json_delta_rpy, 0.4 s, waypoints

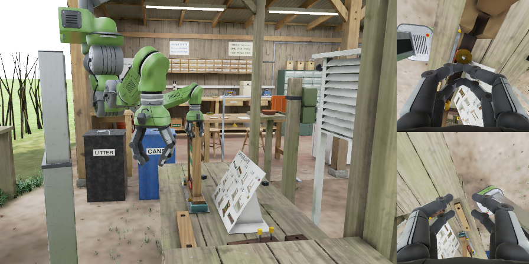R 140 -677 1137, 1 1 -100, -85 53 -1, 34, tips 19 -25 147, 18 25 147, -18 24 146, -18 -25 147. L 574 87 1027, 0 -1 -100, 100 6 0, 0, tips 18 5 140, 18 -5 141, -18 -4 146, -18 5 146. Base. Camera -74 -1495 1364, 38 91 -18, 92 -39 1

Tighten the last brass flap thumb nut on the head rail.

{"right": {"position": {"x": -0.1, "y": 0.3, "z": 0.2}, "index": {"index_x": 0.0, "index_y": 0.5, "index_z": -0.2}, "middle": {"middle_x": 0.0, "middle_y": 0.3, "middle_z": 0.0}, "ring": {"ring_x": 0.0, "ring_y": 0.5, "ring_z": 0.0}}, "left": {"position": {"x": 0.3, "y": 3.0, "z": -0.8}, "rotation": {"roll": 0.6, "pitch": 0.0, "yaw": -0.5}, "thumb": {"thumb_x": 0.9, "thumb_y": -4.8, "thumb_z": -1.2}, "index": {"index_x": 0.0, "index_y": 13.1, "index_z": -7.8}, "middle": {"middle_x": 0.0, "middle_y": 21.4, "middle_z": -18.4}, "ring": {"ring_x": 0.0, "ring_y": -23.1, "ring_z": -18.0}}, "base": {"forward": 0.0, "left": -0.1, "turn_left": 0.0}}
